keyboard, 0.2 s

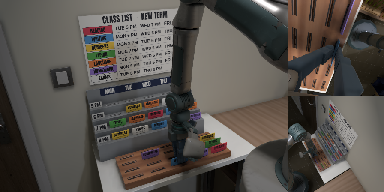R 106 566 691, 1 100 -1, 35 -1 -94, 8. Camera 591, -3 39 92, 100 7 0

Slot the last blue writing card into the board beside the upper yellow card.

> x8
